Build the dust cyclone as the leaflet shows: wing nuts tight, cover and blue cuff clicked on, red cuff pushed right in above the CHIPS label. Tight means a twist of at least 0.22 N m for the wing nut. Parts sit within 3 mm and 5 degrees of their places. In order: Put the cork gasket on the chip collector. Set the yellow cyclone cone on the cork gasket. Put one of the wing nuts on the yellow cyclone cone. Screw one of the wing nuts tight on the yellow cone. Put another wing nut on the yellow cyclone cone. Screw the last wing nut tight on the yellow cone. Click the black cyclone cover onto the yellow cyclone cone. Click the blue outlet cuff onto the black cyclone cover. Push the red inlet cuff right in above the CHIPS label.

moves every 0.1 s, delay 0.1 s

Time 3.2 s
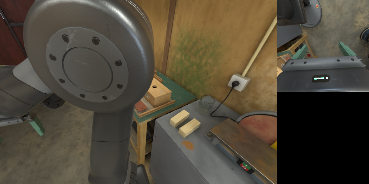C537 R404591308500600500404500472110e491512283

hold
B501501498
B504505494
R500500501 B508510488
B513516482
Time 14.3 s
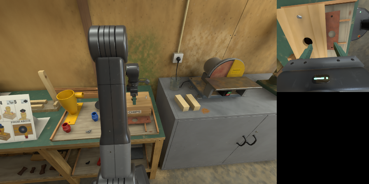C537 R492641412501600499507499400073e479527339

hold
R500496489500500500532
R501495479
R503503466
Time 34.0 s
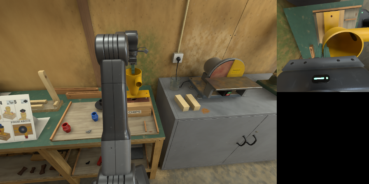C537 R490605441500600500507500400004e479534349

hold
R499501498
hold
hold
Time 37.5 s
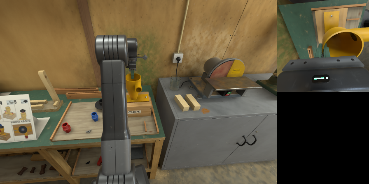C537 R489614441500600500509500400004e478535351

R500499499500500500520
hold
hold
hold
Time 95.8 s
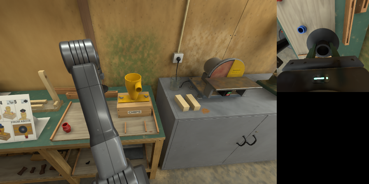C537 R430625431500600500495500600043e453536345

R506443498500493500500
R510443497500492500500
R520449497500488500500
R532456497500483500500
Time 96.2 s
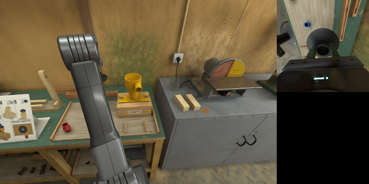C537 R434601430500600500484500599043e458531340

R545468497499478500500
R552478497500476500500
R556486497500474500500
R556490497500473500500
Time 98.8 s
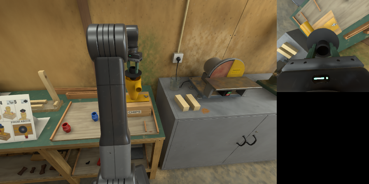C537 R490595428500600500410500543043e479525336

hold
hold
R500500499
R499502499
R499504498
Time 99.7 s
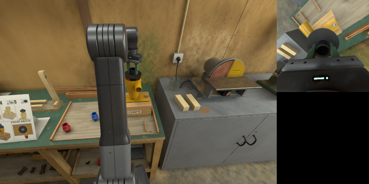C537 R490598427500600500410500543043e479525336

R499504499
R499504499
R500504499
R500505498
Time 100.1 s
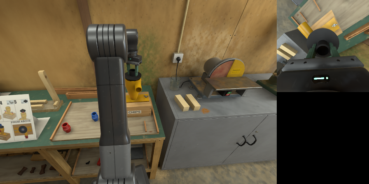C537 R490600428500600500410500543043e479525336

R500505498
R499504499
R499505499
R500505499
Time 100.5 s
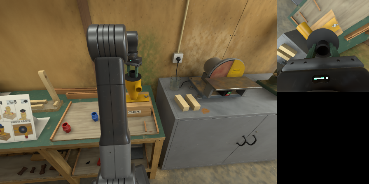C537 R490602428500600500410500543043e479526337

R500507498
R500510498
R500512498
R499514498
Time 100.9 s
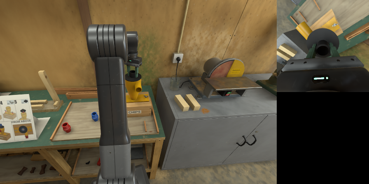C537 R490603428500600501410500544043e479526337

R499515498
R500498499500499500500
hold
hold
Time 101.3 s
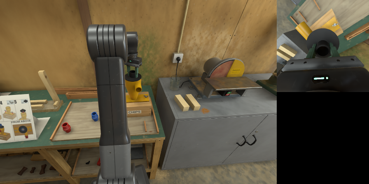C537 R490603428500600501410500544043e479526337

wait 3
R499497498499499500500
R499496498
hold
hold
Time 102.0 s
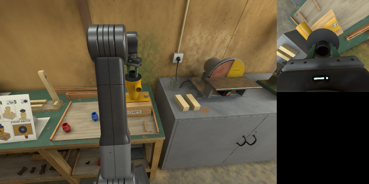C537 R490603427500600500410500544043e479526337

hold
R499499498500500500500
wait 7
R499499499500500500519
hold
hold
hold
hold
hold
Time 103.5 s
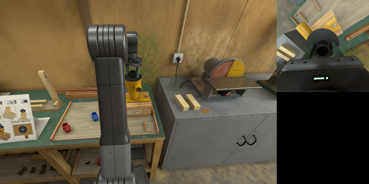C537 R490603428500600500410500544062e479526337

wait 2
R500496498
R500484498500499500500
R498470497
R490464493
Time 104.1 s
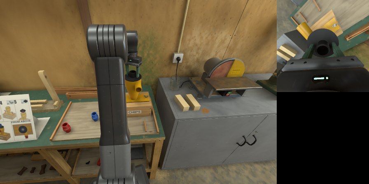C537 R490598427500600500410500543062e479525336

R480468487
R468489480500499500500
R459511474
R455522473500499500500
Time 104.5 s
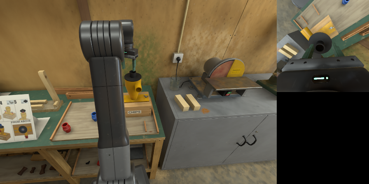C537 R480590421500600500409500542062e475521328

R455522474
R455522476
R454522477500499501500
R453522479
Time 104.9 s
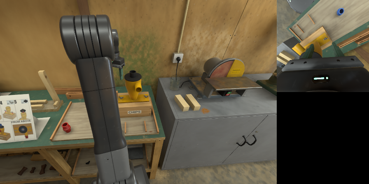C537 R461600411500600500409500542062e470519321

R452522482500499500500
R451522485
R451523487
R454528488500499501500
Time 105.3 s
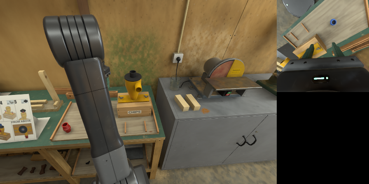C537 R442609405501600500409501541062e465520321

R459534489
R468542492500499501500
R477547494
R486552496500498500500
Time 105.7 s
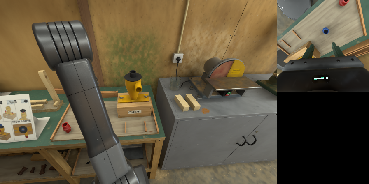C537 R424626401500600500408500539062e454525326

R493553498
R498552499
R500547499501499501500
R500536499
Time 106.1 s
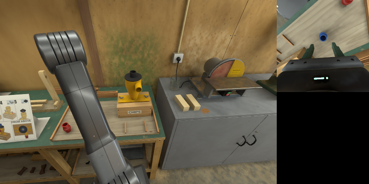C537 R421649400501600500407501538062e446532335

R500524499
R500512500
hold
hold
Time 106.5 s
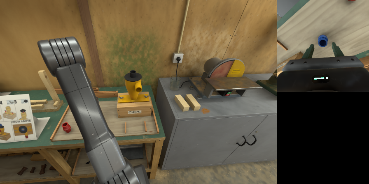C537 R420658400500600500407500537062e444535338

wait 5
R502499500
hold
hold
hold
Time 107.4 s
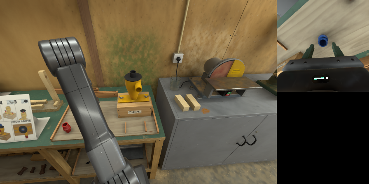C537 R421658401500600500407500537062e444534338

R500508499
R500516499
R501521499
R501521499
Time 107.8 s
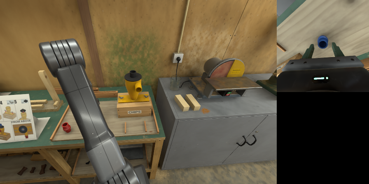C537 R420662401500600500407500537062e443536340

R501519499
R501515499
R501507499
hold
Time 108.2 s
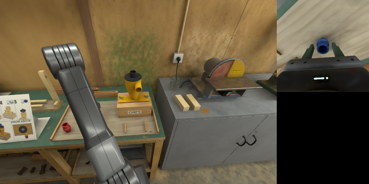C537 R421670400500600500407500537062e440540344

hold
R501500499500500500460
R501500499500500500460
R500499499500500500460
R500499500
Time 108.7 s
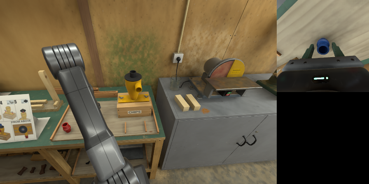C537 R421670400500600500407500537052e440540344

R501499500500500500460
hold
hold
hold
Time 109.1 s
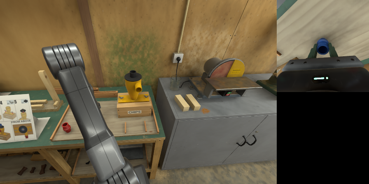C537 R421670400500600500407500537036e440540344

R501497499
R504487499
R507474498
R511460498
R514451497
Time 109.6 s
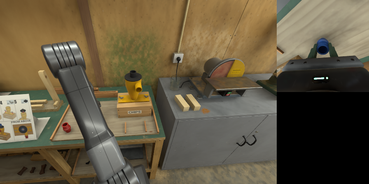C537 R422665400500600500407500537036e443537341

R515446497
R516446499
R519447502
R523448505
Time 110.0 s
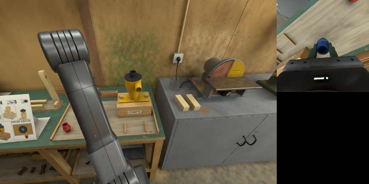C537 R429640400500600501407500537036e455525328

R526450508
R528453511500501500500
R531456514
R533457516500501500500
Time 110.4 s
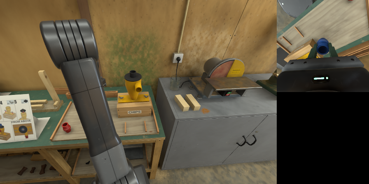C537 R440620404500600501407500538036e464521323

R535459517500501500500
R536460518
R537461518500501499500
R537462518500502499500
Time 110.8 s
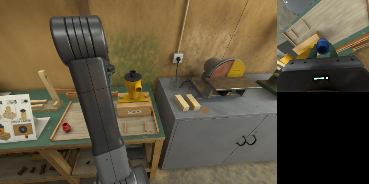C537 R455602412499600500408499539036e469520323

R538463518
R539463517500501500500
R540464517500501500500
R540465516
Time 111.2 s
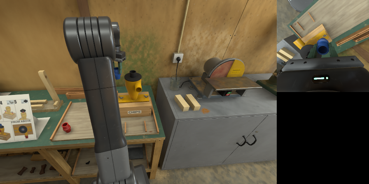C537 R471586419500600500409500541036e474521328

R539468516500501499500
R536475515500502499500
R527492510
R518509505500501500500
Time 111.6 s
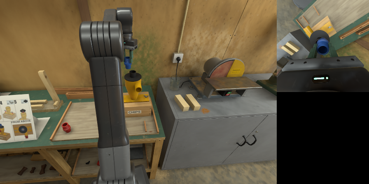C537 R487575426500600500409500542036e478524335

R509513501
R503510500
R499507499
R499506498
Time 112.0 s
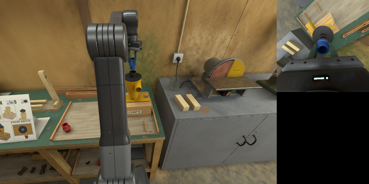C537 R490580428500600500410500543036e479525336

R499503498
R500501499
hold
hold
